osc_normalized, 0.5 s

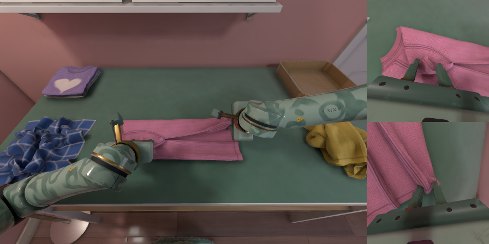R 515 -172 28, 58 0 -81, 81 0 58, 26. L 425 133 38, 67 0 -74, 0 -100 0, 44. Base. Head 0 52. Camera 180 0 456, 62 0 -78, 0 -100 0

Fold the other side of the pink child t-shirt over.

[-0.050, 0.001, 0.002, -0.001, 0.104, 0.000, 0.53, 0.060, -0.001, 0.084, -0.003, 0.133, 0.013, 0.36, 0.000, 0.000, 0.000, 0.000, 0.000]
